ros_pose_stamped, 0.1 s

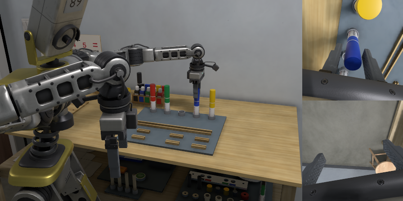R 301 -364 1127, 0 0 -100, 0 100 0, 110. L 540 463 950, 1 0 -100, -30 -95 0, 39. Base. Camera 423 -987 1524, -7 92 -38, 100 6 -4
right_pose: {position: {x: 0.3014, y: -0.3639, z: 1.1274}, orientation: {x: 0.000, y: 1.000, z: 0.000, w: 0.000}}
right_gripper: {position: 0.1100}
left_pose: {position: {x: 0.5399, y: 0.4633, z: 0.9501}, orientation: {x: -0.988, y: 0.152, z: -0.002, w: 0.001}}
left_gripper: {position: 0.0391}
base: {forward: 0.0000, left: 0.0000, turn_left: 0.000}

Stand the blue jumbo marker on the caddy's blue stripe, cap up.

left_pose: {position: {x: 0.5401, y: 0.4630, z: 0.9503}, orientation: {x: -0.988, y: 0.152, z: -0.003, w: 0.001}}
left_gripper: {position: 0.0166}
base: {forward: -0.0002, left: 0.0000, turn_left: 0.000}
